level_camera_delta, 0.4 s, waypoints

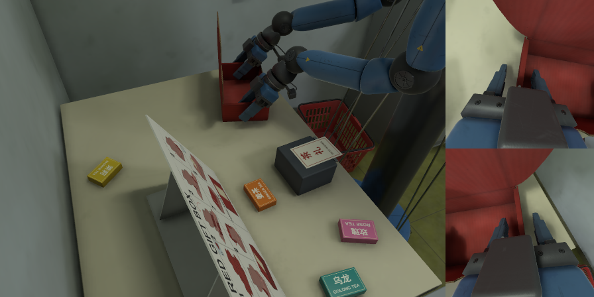R 52 691 1062, -64 77 0, -6 -4 100, 54. L 65 694 837, -64 76 -7, -6 4 100, 54. Base. Camera 1537, 0 72 70, 100 0 0

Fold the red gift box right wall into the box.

R495506501497500500496 L495505500502500500495 B501500500
